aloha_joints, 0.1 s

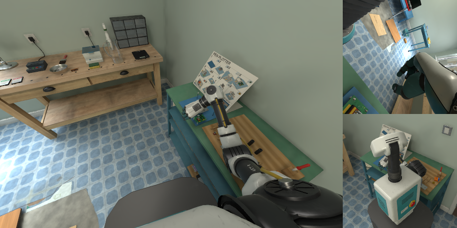R joints 27 25 91 74 -104 -103, 499 -237 82, 38 23 -90, -40 91 6, 10, tips 15 29 124, 16 64 126, 6 44 74, -10 40 66, -21 39 60. Torso joints 358. Base. Head -15 48. Camera 82 -25 655, 62 -17 -76, -26 -97 1
[0.471, 0.429, 1.596, 1.285, -1.814, -1.803, 0.10, 0.015, 0.029, 0.124, 0.016, 0.064, 0.126, 0.006, 0.044, 0.074, -0.010, 0.040, 0.066, -0.021, 0.039, 0.060, 0.358, 0.000, 0.000, 0.000, -0.260, 0.837]

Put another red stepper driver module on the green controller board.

[0.471, 0.429, 1.597, 1.286, -1.814, -1.803, 0.10, 0.015, 0.029, 0.124, 0.015, 0.064, 0.126, 0.007, 0.044, 0.073, -0.010, 0.040, 0.066, -0.022, 0.039, 0.059, 0.358, 0.000, -0.002, -0.111, -0.260, 0.837]
